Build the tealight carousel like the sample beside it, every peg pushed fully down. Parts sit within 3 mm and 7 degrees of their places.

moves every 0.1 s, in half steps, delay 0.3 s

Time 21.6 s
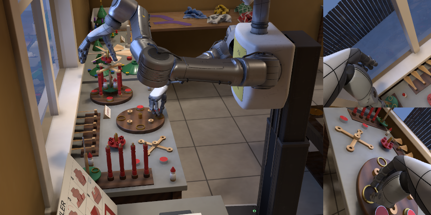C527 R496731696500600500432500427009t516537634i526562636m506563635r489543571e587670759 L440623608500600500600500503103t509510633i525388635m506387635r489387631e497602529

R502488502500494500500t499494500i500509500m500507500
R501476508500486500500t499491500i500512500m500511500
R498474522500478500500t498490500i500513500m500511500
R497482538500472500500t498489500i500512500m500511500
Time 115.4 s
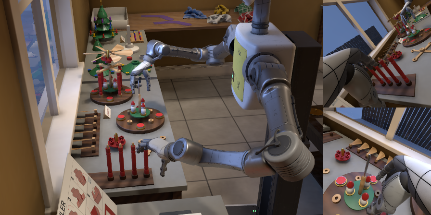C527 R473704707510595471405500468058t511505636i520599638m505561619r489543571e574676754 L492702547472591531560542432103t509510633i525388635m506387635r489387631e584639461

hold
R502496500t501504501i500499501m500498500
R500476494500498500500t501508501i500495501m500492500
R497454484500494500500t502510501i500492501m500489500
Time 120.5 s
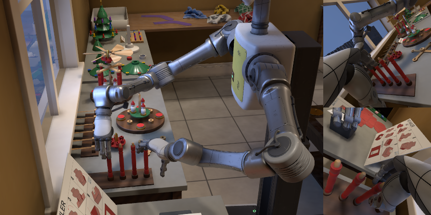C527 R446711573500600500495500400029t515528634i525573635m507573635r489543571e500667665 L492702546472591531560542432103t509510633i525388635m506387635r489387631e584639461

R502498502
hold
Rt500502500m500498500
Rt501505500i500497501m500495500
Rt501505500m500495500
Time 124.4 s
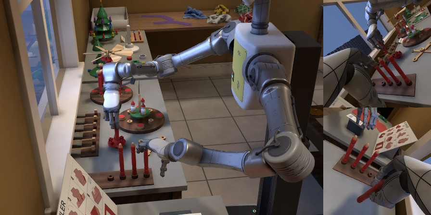C527 R450701615500600499495499400010t516537634i526564635m507563635r489547560e506670701 L492702546472591532560542432103t509510633i525388635m506387635r489387631e584639460

R514498613
R514500611
R514502611
R514504611498500500500
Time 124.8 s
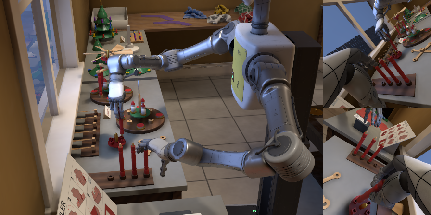C527 R453701638500600499495499400010t516537634i526564635m507563635r489547560e514669719 L492702547472591532560542432103t509510633i525388635m506387635r489387631e584639460

R514504611
R513508607
R513510599
R511514577
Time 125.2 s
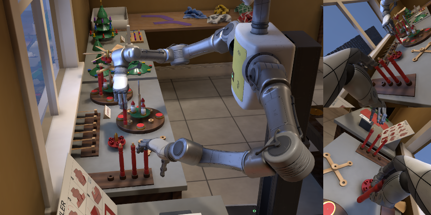C527 R455701661499600498495498400010t516537634i526564635m507563635r489547560e524667733 L492702547472591532560542432103t509510633i525388635m506387635r489387631e584639460

R508514554
R506510526
R503504510
hold
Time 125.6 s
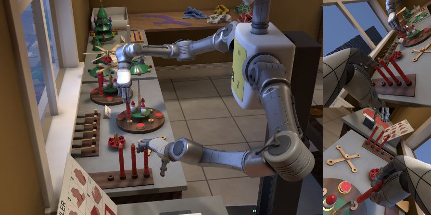C527 R457704679499600498495498400010t516537634i526564635m507563635r489547560e533665743 L492702547472591531560542432103t509510633i525388635m506387635r489387631e584639460

hold
hold
R504500500
R504502500500500498500
R504506500
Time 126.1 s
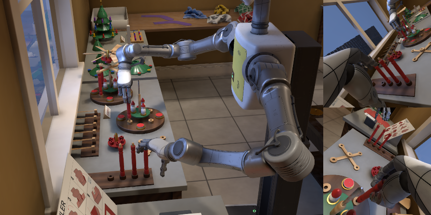C527 R457705681500600498495498400010t516537634i526564635m507563635r489547560e534664744 L492702547472591531560542432103t509510633i525388635m506387635r489387631e584639461

R502508500
R502508500
hold
R502500500
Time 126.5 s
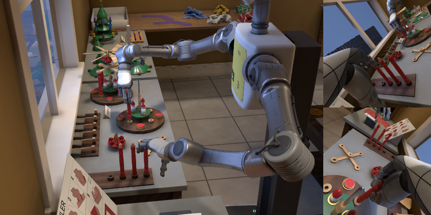C527 R458706681501600498495498400010t516537634i526564635m507563635r489547560e534665743 L492702547472591531560542432103t509510633i525388635m506387635r489387631e584639461

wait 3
R502504500
R502510500
R502514500
R502512502
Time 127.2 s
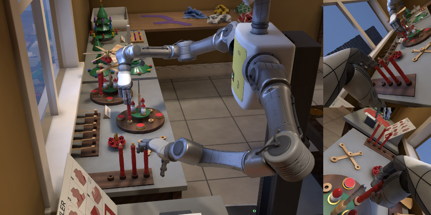C527 R458707681501600498495498400010t516537634i526564635m507563635r489547560e534665743 L492702547472591531560542432103t509510633i525388635m506387635r489387631e584639461

R502508502
hold
hold
Rt501508498i499496499m500496499
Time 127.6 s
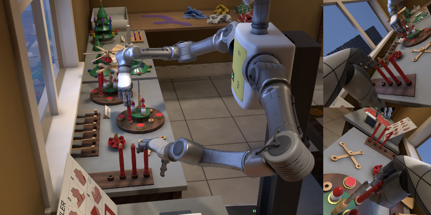C527 R458710681501600498495498400010t516537634i526564635m507563635r489547560e534666743 L492702547472591531560542432103t509510633i525388635m506387635r489387631e584639461

R502498500t500503500i500498500m500499500
Rt500499500i500501500m500501500
R502496500
R502490502t500499499m500501499
R502480502i500501500m500501500
R502464500t500497500i500503500m500503500
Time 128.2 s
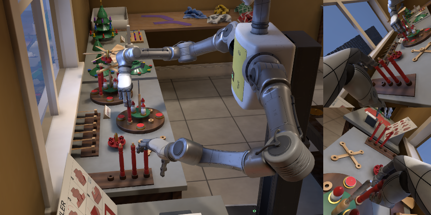C527 R458710681501600498495498400013t516536634i526565636m507564636r489547560e534667743 L492702547472591531560542432103t509510633i525388635m506387635r489387631e584639461

R502446500t499494500i500507500m500508500r500498503
R502426498t499493501i500507500m500508500r500497507
R501414492500502500500t499496500m500506500r500497507
R501424458500506500500r500499506
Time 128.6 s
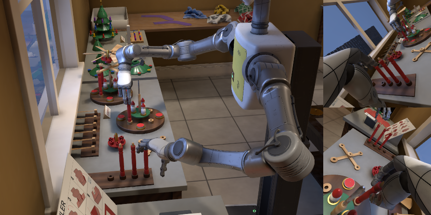C527 R458705681501600498495498400017t516533634i526567636m507566635r489547560e534665743 L492702547472591531560542432103t509510633i525388635m506387635r489387631e584639461

R503444422500512500500t500499500r500500504
R503466396500518500500r500500503
R502480388500520500500
R500488386500522500500r500500501
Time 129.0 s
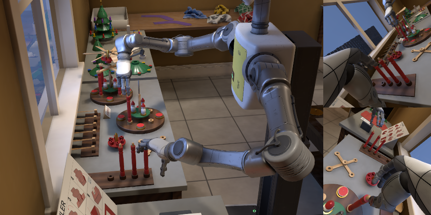C527 R458690675500600498492498400029t515528634i526573636m507573635r489544568e531659744 L492702547472591531560542432103t509510633i525388635m506387635r489387631e584639460

R502492386500522502500
R502494386498522502500
R502498388498522502500
R502500388500522502500e458532419
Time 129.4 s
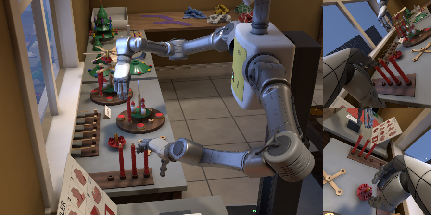C527 R458686653501600499477500403030t515527634i526574636m507574635r489544571e523661736 L492702547472591531560542432103t509510633i525388635m506387635r489387631e584639460

R502502386500522502500
R502504386500522500500
R502506386500522500500
R502508388500522502500
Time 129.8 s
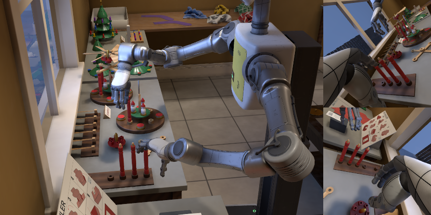C527 R458686629500600500463500407030t515527634i526574636m507574635r489544571e514666722 L492702547472591531560542432103t509510633i525388635m506387635r489387631e584639460

R502510388500524502500
R502512388498524502500
R502516390500522502500
R503524394500520502500
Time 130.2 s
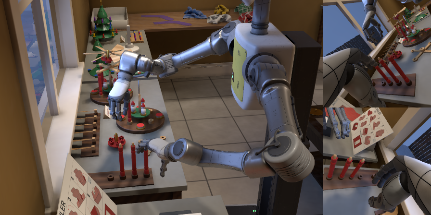C527 R458687605501600500448500414030t515527634i526574636m507574635r489544571e507670703 L492702546472591531560542432103t509510633i525388635m506387635r489387631e584639460

R501530402500518502500
R501534428500514502500
R501534456e503504462
R503524484e501500488
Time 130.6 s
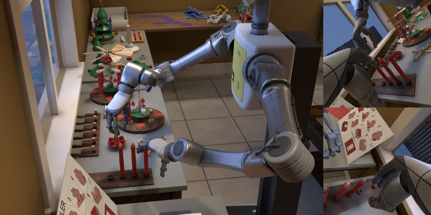C527 R458691583501600500436501423030t515527634i526574636m507574635r489544571e503672682 L492702546472591531560542432103t509510633i525388635m506387635r489387631e584639460

R502510498e500498498
hold
hold
R502516502
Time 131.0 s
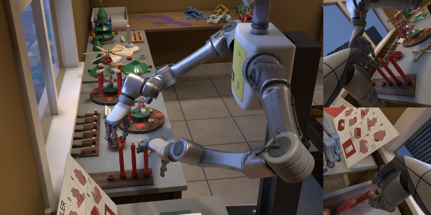C527 R458697574500600501432500426030t515527634i526574636m507574635r489544571e504673672 L492702546472591531560542432103t509510633i525388635m506387635r489387631e584639461

R502534502498502500500
R504548504
R502550504
R502548504500500500500
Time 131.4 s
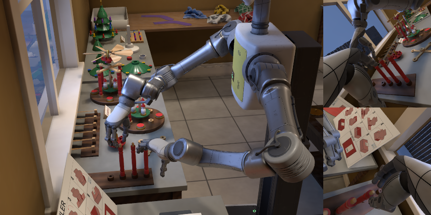C527 R458699574500600500432500426030t515527634i526574636m507574635r489544571e504674672 L492702546472591531560542432103t509510633i525388635m506387635r489387631e584639461

R502542502
R502534502
R502524502
R502512502
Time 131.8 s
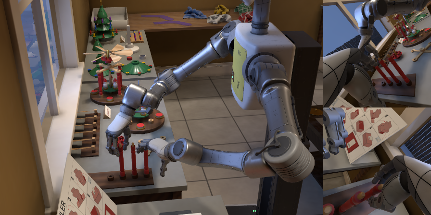C527 R458709574500600500432500427030t515527634i526574636m507574635r489544571e508679673 L492702546472591531560542432103t509510633i525388635m506387635r489387631e584639461

hold
hold
hold
Rt501503500i500496500m500497500
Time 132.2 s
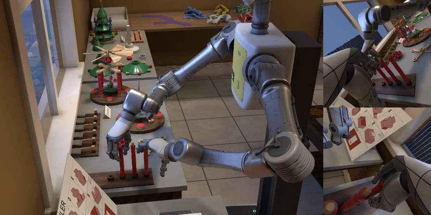C527 R458714574500600500432500427030t515527634i526574636m507574635r489544571e509681673 L492702546472591531560542432103t509510633i525388635m506387635r489387631e584639461

Rt501505500i500494500m500495500
Ri500494500m500495500
Rt501504500i499494500m500495500
Rt501504500i500494500m500495500
Ri500494500m500495500
Rt501504500i500494500m500495500
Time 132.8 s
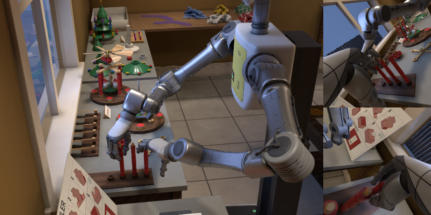C527 R458714574500600500432500427021t515532634i526568636m507569635r489544571e509681673 L492702546472591531560542432103t509510633i525388635m506387635r489387631e584639461

Rt500499500i500498499m500495500
Rt500502499i499497499m500499499
Rt501508498i499496499m499498499r500500499
Rt501513497i499495499m499497498r500500497
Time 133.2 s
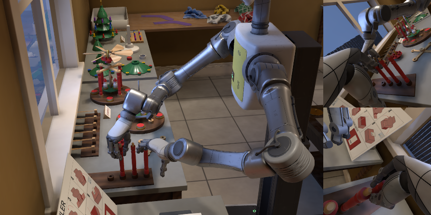C527 R458714574500600500432500427012t516534634i526562636m507564636r489544571e509681673 L492702546472591531560542432103t509510633i525388635m506387635r489387631e584639461

Rt501513497i499494498
R502494504t501512497i498493498m500494498r500500497
R502484504t501512497r500500497
R502476502t501512496i498492497r500500497
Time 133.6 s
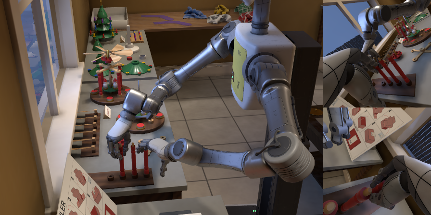C527 R458714574500600500432500427011t516535634i526561636m507563635r489544570e509681673 L492702546472591531560542432103t509510633i525388635m506387635r489387631e584639461

R502474502t501512496r500500497
R500478502t501512496r500501497
R500486502t501512497r500501497
Rt501512497i499493498r500501497
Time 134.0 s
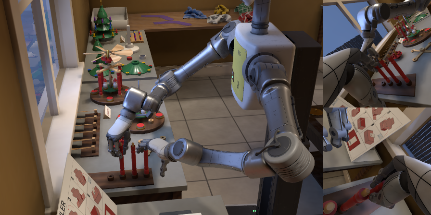C527 R458712574500600500432500427010t516535634i525561636m507562636r489544566e509681673 L492702546472591531560542432103t509510633i525388635m506387635r489387631e584639461

Rt501512497r500501498
Rt501513497
Rt500512496r500501499
Rt500512496
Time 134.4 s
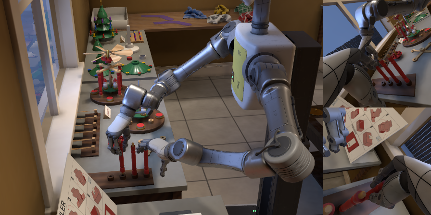C527 R458709574500600500432500427010t516535634i526561636m507562636r489545562e508680673 L492702546472591531560542432103t509510633i525388635m506387635r489387631e584639461

R501486508t500512496
R497468516t500512496
R489454539t500512496
R480452566t500512496e483472551
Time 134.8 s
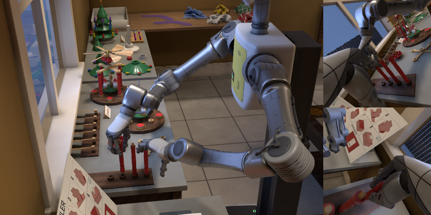C527 R458709574500600500432500427010t516535634i526561636m507562636r489546560e508680673 L492702546472591531560542432103t509510633i525388635m506387635r489387631e584639461

R474454590t500512497
R475462600t500512497
R477472604t500512497
R479478606t500512496
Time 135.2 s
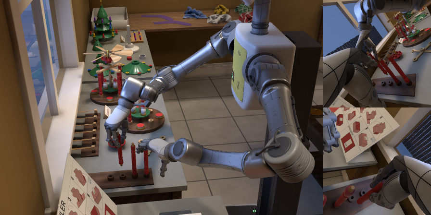C527 R456702581500600500432500427010t516535634i526561636m507562636r489546560e506676679 L492702546472591532560542432103t509510633i525388635m506387635r489387631e584639461

R483482607t500512496
R486484609t500512496
R488486611t500512497i498493497
R490488611t500512497
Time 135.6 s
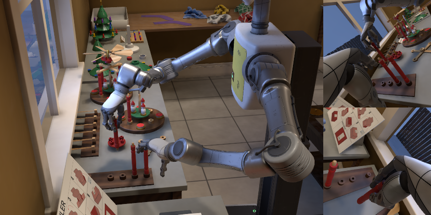C527 R450696602500600499432499427010t516535634i526561636m507562636r489546560e506673696 L492702547472591531560542432103t509510633i525388635m506387635r489387631e584639461

R494490611t500512497
R496494611t500512497
R500494610t500512497
R502496610498500500500t500512496
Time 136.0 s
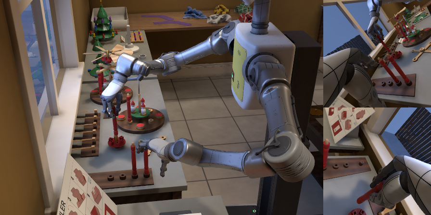C527 R447693624500600499432499427010t516535634i526561636m507562636r489546560e511670713 L492702546472591532560542432103t509510633i525388635m506387635r489387631e584639461

R504498612t500512496
R508498612t500512496
R510500612t500512497
R514504609t500512497m500495497
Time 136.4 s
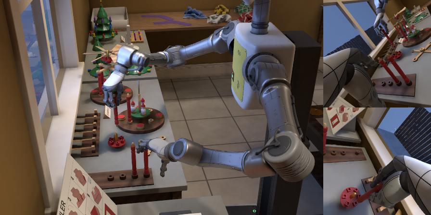C527 R446692646500600499432499427010t516535634i526561636m507562636r489546560e520667729 L492702546472591532560542432103t509510633i525388635m506387635r489387631e584639461

R516506609t500512497
R518508609t500512497
R522510609t500512496
R525516606t500512496
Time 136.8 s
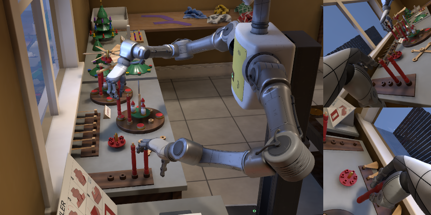C527 R448693669499600498432498427010t516535634i526561636m507562635r489546560e531662743 L492702547472591531560542432103t509510633i525388635m506387635r489387631e584639461

R527524600t500512496
R527534594t499512497
R523538575t499512497
R517540547t499512497
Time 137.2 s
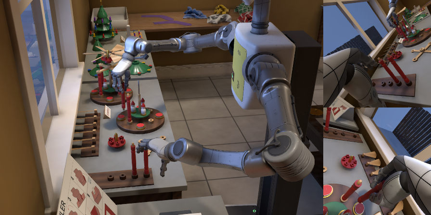C527 R451695691499600498432498427010t516535634i526561636m507562635r489546560e544657754 L492702547472591531560542432103t509510633i525388635m506387635r489387631e584639461

R509530521t499513496
R505516508t499513496
R502502502t499512496
Rt499512496
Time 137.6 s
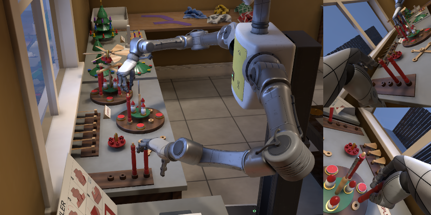C527 R456703707500600498432498427010t516535634i526561636m507562635r489546560e553656758 L492702547472591531560542432103t509510633i525388635m506387635r489387631e584639461

Rt499512496
Rt499512497
Rt499512497
Rt499512496
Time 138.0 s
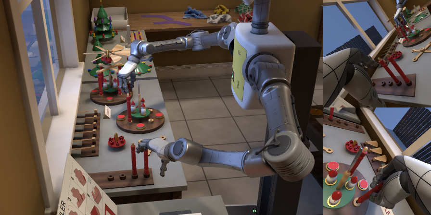C527 R456705708500600499432499427010t516535634i526561636m507562635r489546560e554656759 L492702547472591531560542432103t509510633i525388635m506387635r489387631e584639461

Rt499513496
R502498498t499512496
Rt499512497
Rt499512497
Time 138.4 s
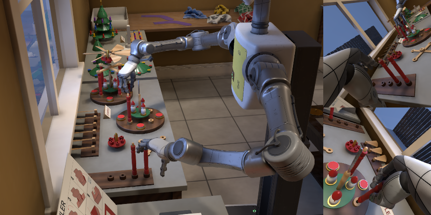C527 R456705708500600499432499427010t516535634i526561636m507562635r489546560e554656759 L492702547472591531560542432103t509510633i525388635m506387635r489387631e584639461

Rt499512496m499496498
Rt499513496
Rt499513496
R502502498502500498500t499512497
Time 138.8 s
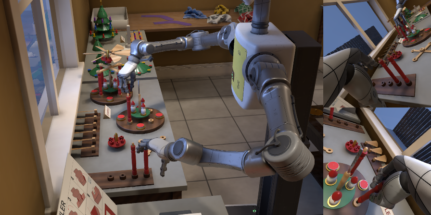C527 R456705708500600499432499427010t516535634i526561636m507562635r489546560e554656758 L492702547472591531560542432103t509510633i525388635m506387635r489387631e584639461

R502504498502500496500t499512497
R502508498t499512497
R502508500t499512496
Rt499512496
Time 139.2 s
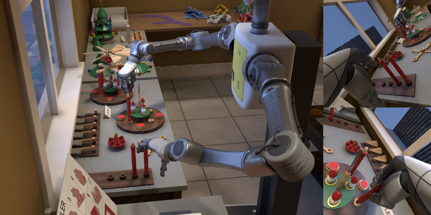C527 R456705707500600499432500427010t516535634i526561636m506562635r489546560e554656758 L492702547472591531560542432103t509510633i525388635m506387635r489387631e584639461

R502502500t499512496
R502500500t498512497
Rt498512497
Rt498512497
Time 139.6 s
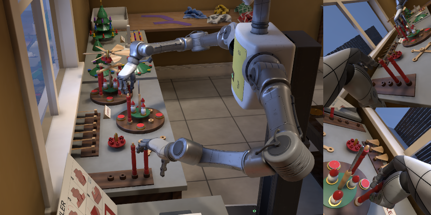C527 R456707707502600499432501427010t516535634i526561636m506562635r489546560e553657758 L492702547472591531560542432103t509510633i525388635m506387635r489387631e584639461

Rt498512496
Rt498512496
R502504500t498512496
R502510500t498512496
R502514500t498512497
R502512500t498512497
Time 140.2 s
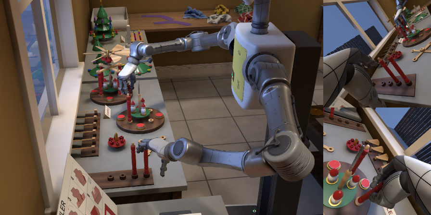C527 R456707707502600499432501427010t516535634i526561636m506562635r489546560e553657758 L492702547472591531560542432103t509510633i525388635m506387635r489387631e584639461

Rt498512497
R504502500t498512496
Rt498512496
Rt497512496m500496499
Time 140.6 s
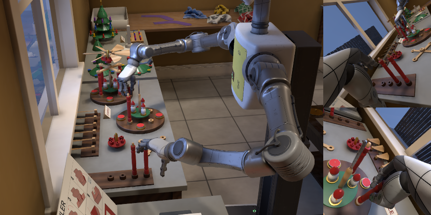C527 R456710707502600499432501427010t516535634i526561636m506562635r489546560e553659757 L492702547472591531560542432103t509510633i525388635m506387635r489387631e584639461

Rt497512496
Rt497512496
Rt498509498i499495499m500497499 L502494498
R502498502t499503499i500498499m500499499 L502476494
Rt500499500i500501500m500501500 L503454486
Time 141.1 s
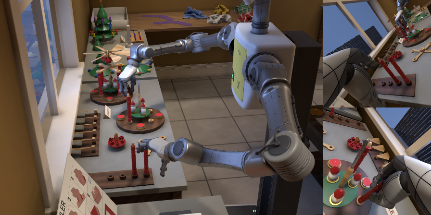C527 R456710707502600499432501427010t516535634i526561636m506562635r489546560e553659757 L492702547472591531560542432103t509510633i525388635m506387635r489387631e584639461

L504436464
R502496500m500501500 L506428439
R502490500t500499500i500501500m500501500 L505430423
R502480500t500497500i500503500m500503500 L506442417
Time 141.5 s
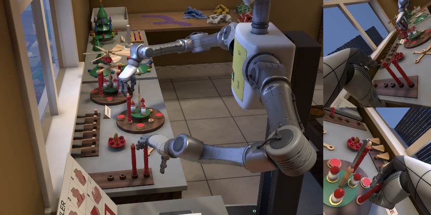C527 R456710708502600499432501427012t516534634i526562636m506563635r489546560e553659757 L492696545472591531560542432103t509510633i525388635m506387635r489387631e585634460

R502462500t499493500i500509500m500507500r500499503 L505464427
R502444498t499493500i499511500m500509500r500498506 L504484448
R500424496t499496500r500497507 L504494472
R501414490t500500499r500498507 L505498488
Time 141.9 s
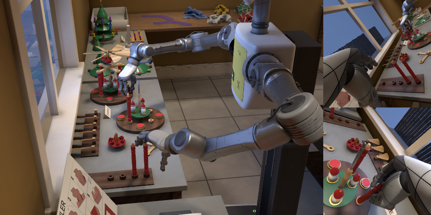C527 R456708708502600499432501427017t515532634i526564636m506566635r489546560e553658758 L493683529472591531560542432103t509510633i525388635m506387635r489387631e589610460

R507426455500498498500t500501500
R512448419500494500500r500500503
R513468393500492500500i500500499
R512480387500492500500
